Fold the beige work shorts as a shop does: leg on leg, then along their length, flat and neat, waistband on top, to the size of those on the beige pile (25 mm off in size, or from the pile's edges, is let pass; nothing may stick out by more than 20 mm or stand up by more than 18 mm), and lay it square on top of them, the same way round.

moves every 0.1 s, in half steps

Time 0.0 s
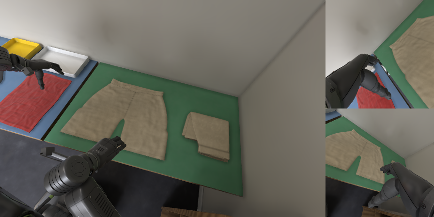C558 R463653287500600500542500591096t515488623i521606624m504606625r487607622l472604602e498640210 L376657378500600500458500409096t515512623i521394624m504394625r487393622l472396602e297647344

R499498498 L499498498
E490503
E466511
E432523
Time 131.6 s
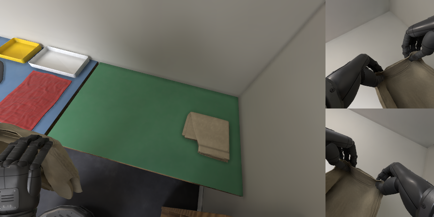C558 R433599278490535593498407535000t516543622i521557625m503554625r488551622l473553609e475648171 L404599286549536579483593469001t515461624i520444626m504446625r488452622l472450609e323658265

hold
hold
hold
hold
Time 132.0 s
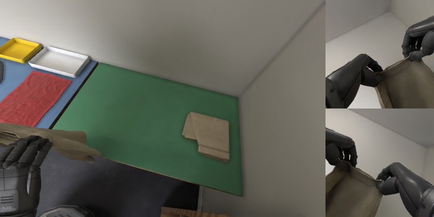C558 R433598277490535593498406535000t516543622i521557625m503554625r488551622l473553609e475648170 L404598285550535579483594469001t515461624i520444626m504446625r488452622l472450609e323658265

hold
hold
hold
hold
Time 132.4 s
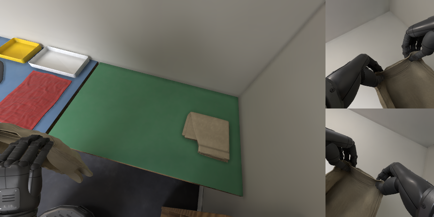C558 R433599278490535593498406535000t516543622i521557625m503554625r488551622l473553609e475648170 L405599285549535579483594469001t515461624i520444626m504446625r488452622l472450609e323658265

hold
hold
hold
hold
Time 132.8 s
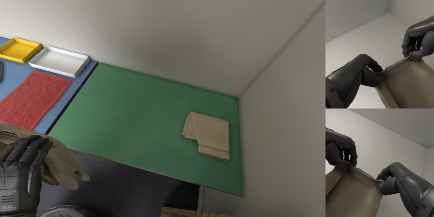C558 R433598277490535593498406535000t516543622i521557625m503554625r488551622l473553609e475648170 L404599285549535579483594469001t515461624i520444626m504446625r488452622l472450609e323658265

hold
hold
hold
hold
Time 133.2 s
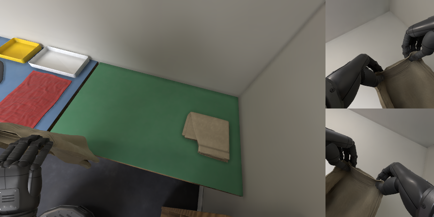C558 R433598277490535593498406535000t516543622i521557625m503554625r488551622l473553609e475648170 L405599285549535579483594469001t515461624i520444626m504446625r488452622l472450609e323658265

hold
hold
hold
hold
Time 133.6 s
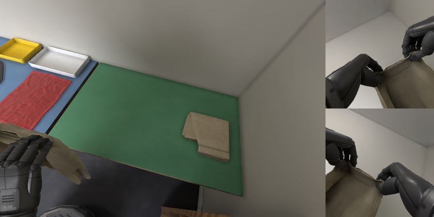C558 R433598277490535593498406535000t516543622i521557625m503554625r488551622l473553609e475648170 L405599285549535579483594469001t515461624i520444626m504446625r488452622l472450609e323658265

hold
hold
hold
hold
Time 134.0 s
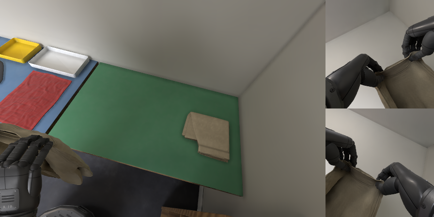C558 R433598277490535593498406535000t516543622i521557625m503554625r488551622l473553609e475648170 L404599285549535579483594469001t515461624i520444626m504446625r488452622l472450609e323658265

hold
hold
hold
hold
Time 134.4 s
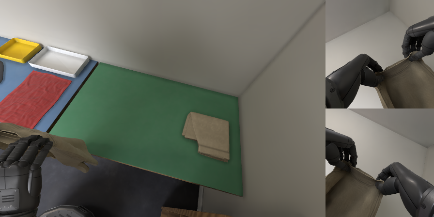C558 R433598277490535593498406535000t516543622i521557625m503554625r488551622l473553609e475648170 L405599285549535579483594469001t515461624i520444626m504446625r488452622l472450609e323658265

hold
hold
hold
hold
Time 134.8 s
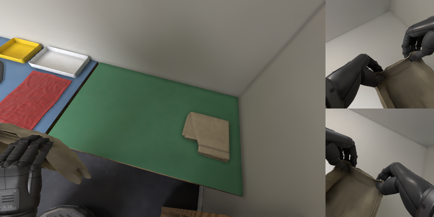C558 R433598277490535593498406535000t516543622i521557625m503554625r488551622l473553609e475648170 L405599285549535579483594469001t515461624i520444626m504446625r488452622l472450609e323658265

hold
hold
hold
hold
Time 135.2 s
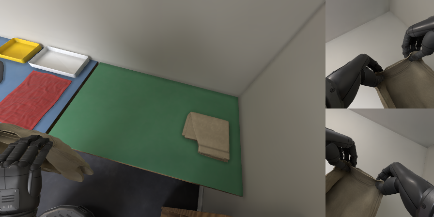C558 R433598277490535593498406535000t516543622i521557625m503554625r488551622l473553609e475648170 L405599285549535579483594469001t515461624i520444626m504446625r488452622l472450609e323658265

hold
hold
hold
hold
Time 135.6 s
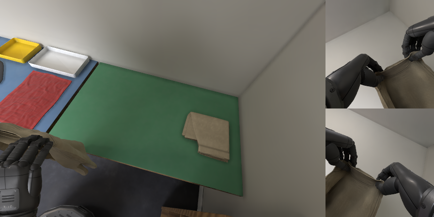C558 R433598277490535593498406535000t516543622i521557625m503554625r488551622l473553609e475648170 L405599285549535579483594469001t515461624i520444626m504446625r488452622l472450609e323658265

hold
hold
hold
hold
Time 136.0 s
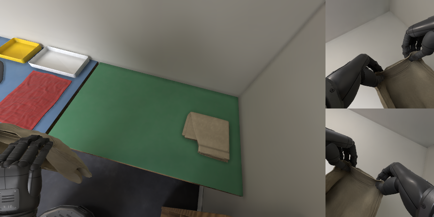C558 R433598277490535593498406535000t516543622i521557625m503554625r488551622l473553609e475648170 L405599285549535579483594469001t515461624i520444626m504446625r488452622l472450609e323658265

hold
hold
hold
hold
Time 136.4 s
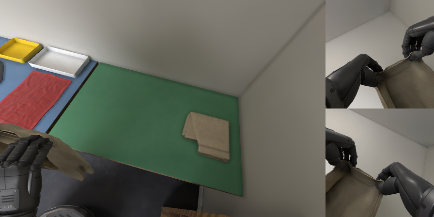C558 R433598277490535593498406535000t516543622i521557625m503554625r488551622l473553609e475648170 L405599285549535579483594469001t515461624i520444626m504446625r488452622l472450609e323658265

hold
hold
hold
hold
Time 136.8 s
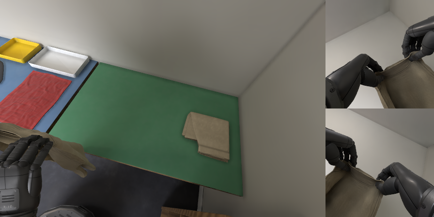C558 R433598277490535593498406535000t516543622i521557625m503554625r488551622l473553609e475648170 L405599285549535579483594469001t515461624i520444626m504446625r488452622l472450609e323658265

hold
hold
hold
hold
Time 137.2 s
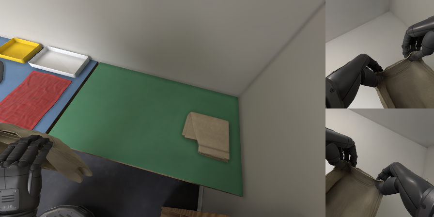C558 R433598277490535593498406535000t516543622i521557625m503554625r488551622l473553609e475648170 L405599285549535579483594469001t515461624i520444626m504446625r488452622l472450609e323658265

hold
hold
hold
hold
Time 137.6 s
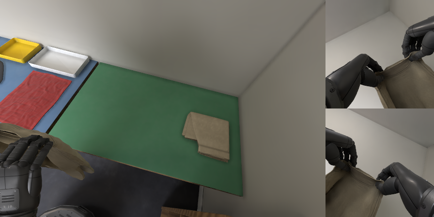C558 R433598277490535593498406535000t516543622i521557625m503554625r488551622l473553609e475648170 L405599285549535579483594469001t515461624i520444626m504446625r488452622l472450609e323658265

hold
hold
hold
hold
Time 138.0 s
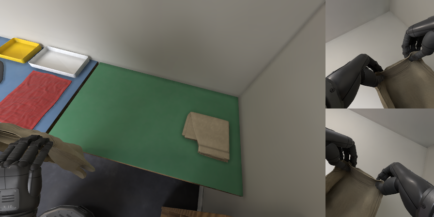C558 R433598277490535593498406535000t516543622i521557625m503554625r488551622l473553609e475648170 L405599285549535579483594469001t515461624i520444626m504446625r488452622l472450609e323658265

hold
hold
hold
R497542500494500500500 L496540498496500501500
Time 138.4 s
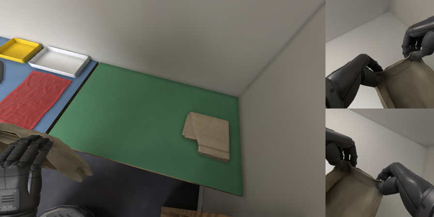C558 R433598277490535593498406535000t516543622i521557625m503554625r488551622l473553609e475648170 L405599285549535579483594469001t515461624i520444626m504446625r488452622l472450609e323658265

R496586501489500502500 L496584498489500502500
R497612503484502503500 L496612498484500503500e452552460
R497612503484502503500 L497614500484500503500e449544463
R497618505484500503500 L497618500484500503500e447540461
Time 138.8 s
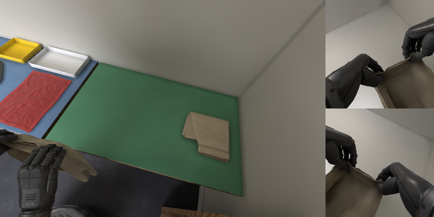C558 R433619278490544589500410544000t516543622i521557625m503554625r488551622l473553609e470657163 L404619285549543576481590461001t515461624i520444626m504446625r488452622l472450609e315667258

R498622507483500505500 L497622503483500505500e449538457
R499626508481500503500 L498626507483500505500e452532457
R499634508481500503500 L501634510483500505500e454528460
R501628510481500503500 L501626510483500505500e462522466
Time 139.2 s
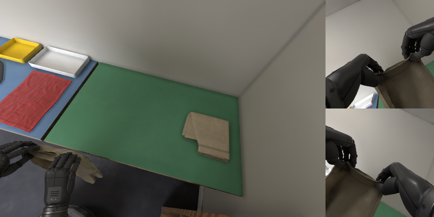C558 R433645279488554583502416554000t516543622i521557625m503554625r488551622l473553609e464664156 L405646286547554570479584450001t515462624i520444626m504446625r488452622l472450609e305674249

R501622513480500504500 L501622513480500504500e472518471
R502612517480500504500 L502614517480500504500e480512477
R503608519480500504500 L503608521480500504500e485508483
R504602523480500504500 L503602524478500506500e492504488
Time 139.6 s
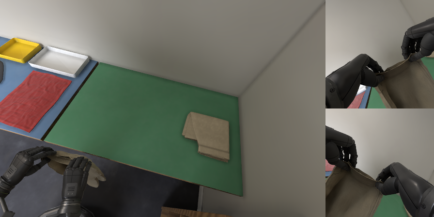C558 R433667282486563576505423564000t516543622i521557625m503554625r488551622l473553609e460668156 L405667288546563563476577441001t515462624i520444626m504446625r488452622l472450609e300677244

R505600527477500504500 L504600529478500506500e499502493
R506592532477500504500 L505590530478500506500e504500499
R506584534478500506500 L506584534480500504500e508500503
R506568534481500503500 L506566534481500503500e511496509
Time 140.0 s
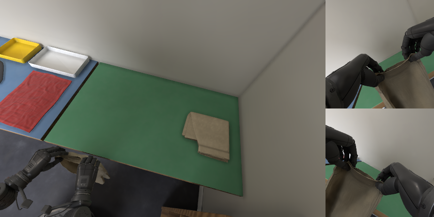C558 R435691288483575564507436576000t516543622i521557625m503554625r488551622l473553609e460667163 L407691295543574551473565429001t515462624i520445626m504447625r488452622l472450609e300677243

R506550534484500503500 L506550534481500503500
R508532533486502502500 L506530534484500503500
R508518533487502503500 L505518533487500503500
R506510534489500502500 L506510534491500502500
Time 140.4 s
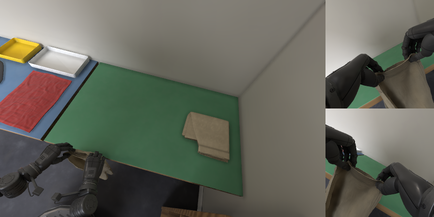C558 R437699295482581556509444582000t516543622i521557625m503554625r488551622l473553609e461664172 L408699302541581543472556422001t515462624i520445626m504447625r488452622l472450609e303676247

R506508534490500501500 L506508534491500502500
R506506537490500501500 L506506537491500502500
R506506537491500502500 L506504537491500502500
R507504539493500501500 L506504537493500501500
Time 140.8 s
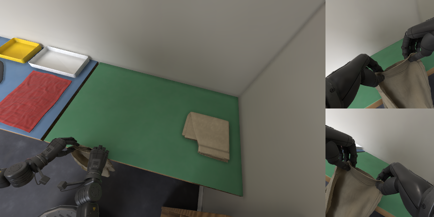C558 R438701303481584551510450586000t516543622i521557625m503554625r488551622l473553609e463659183 L410701309540584538471550418001t515462624i520445626m504447625r488452622l472450609e307673250

R507504539493500501500 L507504539493500501500
R507500539493500501500 L507502539493500501500e518478530
R509502537493500501500 L507502539494500502500e518478530
R506500537494500502500 L507500539494500502500
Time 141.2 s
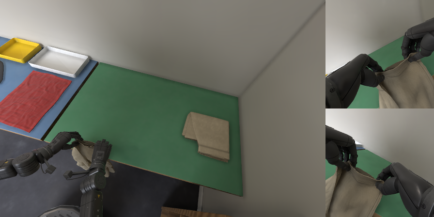C558 R440703310480586547510454588000t516543622i521557625m503554625r488551622l473553609e463652193 L412703316539586534471546416001t515462624i520445626m504447625r488452622l472450609e310669256

R508498536496500501500 L506498537493500501500
R508496536494500500500 L506494537494500500500
R508496536494500500500 L506494534496500501500
R505492536494500502500 L506492534496500501500
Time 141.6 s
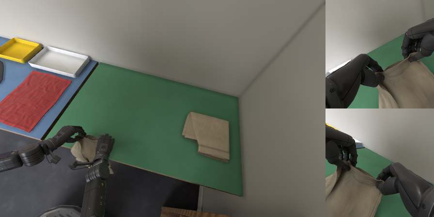C558 R442703318479588543511458590000t516543622i521557625m503554625r488551622l473553609e462644204 L414703325538588529470542414001t515462624i520445626m504447625r488452622l472450609e315666259

R505490533494500502500 L506490537494500502500
R508488533494500500500 L505488536494500502500
R506488534494500500500 L506484534496500501500
R508486533494502500500 L506486532496500501500
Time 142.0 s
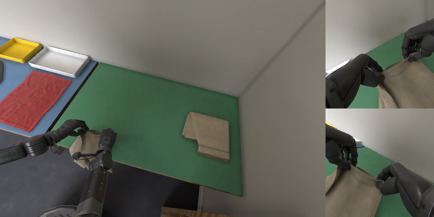C558 R443702325478589540511462592000t516543622i521557625m503554625r488551622l473553609e457631217 L415702331537589526470538413001t515462624i520445626m504447625r488452622l472450609e319661263

R509482532 L506482534
R509482529494500500500 L506480534497500500500
R507480529 L505480530497500500500
R502482520 L505486517497500500500
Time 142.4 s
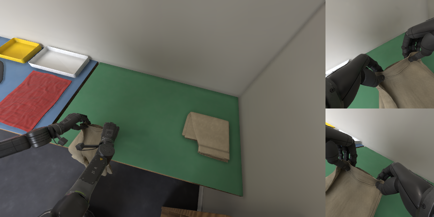C558 R445699333477590537511465593000t516543622i521557625m503554625r488551622l473553609e444623227 L417699339537590523469535412001t515462624i520445626m504447625r488452622l472450609e323656267

hold
L499496498
hold
hold
